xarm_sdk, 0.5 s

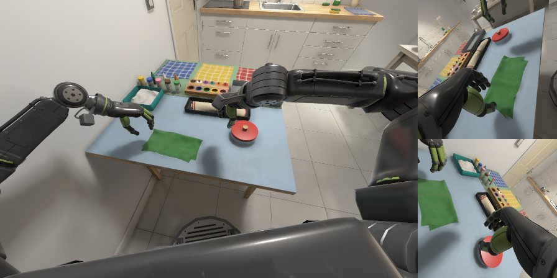R 441 -119 169, 4 2 -100, 96 27 5, 38, tips 15 20 124, 21 74 126, 4 73 125, -12 74 121, -28 76 109. L 494 194 106, -2 -11 -99, -40 91 -9, 40, tips 15 -19 124, 21 -74 125, 4 -74 125, -12 -75 122, -28 -77 109. Base. Camera 96 -10 518, 60 -9 -79, -14 -99 0
right.set_servo_cartesian([440.5, -118.9, 168.8, 177.3, -0.4, 105.9])
right.set_gripper_position(340)
right.move_thumb(14.9, 20.0, 124.5)
right.move_index(20.7, 73.7, 125.7)
right.move_middle(4.0, 73.1, 125.4)
right.move_ring(-12.4, 73.5, 121.4)
right.move_little(-27.8, 76.2, 109.2)
left.set_servo_cartesian([494.4, 194.0, 105.9, -174.8, -3.6, -156.7])
left.set_gripper_position(355)
left.move_thumb(15.2, -19.2, 124.2)
left.move_index(20.8, -74.3, 125.4)
left.move_middle(4.3, -74.4, 125.2)
left.move_ring(-12.3, -74.8, 121.7)
left.move_little(-27.9, -76.8, 109.2)
base.move(0.0, 0.0, 0.0)

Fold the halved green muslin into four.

right.set_servo_cartesian([440.6, -118.8, 168.7, 177.4, -0.4, 106.0])
right.set_gripper_position(345)
right.move_thumb(14.8, 19.2, 124.7)
right.move_index(20.6, 74.0, 125.6)
right.move_middle(3.8, 73.1, 125.2)
right.move_ring(-12.4, 73.6, 121.4)
right.move_little(-27.6, 75.5, 109.5)
left.set_servo_cartesian([489.0, 158.0, 94.0, -176.9, -1.6, -174.6])
left.set_gripper_position(358)
left.move_thumb(15.1, -19.3, 124.2)
left.move_middle(4.3, -75.1, 125.5)
left.move_ring(-12.3, -74.6, 121.3)
left.move_little(-27.9, -77.4, 109.4)
base.move(0.1, 0.0, 0.0)
